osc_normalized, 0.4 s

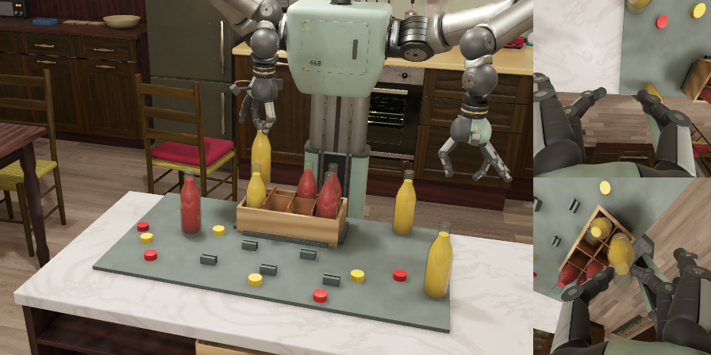R 380 -157 297, -3 -3 -100, -72 -69 5, 19, tips 0 -19 144, 23 78 145, 0 18 146, -23 85 142. L 481 381 265, 0 -1 -100, -3 -100 1, 45, tips 0 32 145, 23 -100 131, 0 -31 147, -23 -100 131. Base. Camera 1870 228 824, -89 -22 -41, -25 97 1

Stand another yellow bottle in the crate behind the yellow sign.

[0.001, 0.013, -0.104, 0.000, 0.000, 0.000, 0.93, 0.000, 0.000, 0.000, 0.000, 0.000, 0.000, 0.000, 0.000, 0.000, 0.000, 0.000, 0.000, 0.000, 0.000, 0.000, 0.000, 0.000, 0.000, 0.29, 0.000, 0.000, 0.000, 0.000, 0.000, 0.000, 0.000, 0.000, 0.000, 0.000, 0.000, 0.000, 0.000, 0.000, 0.000]
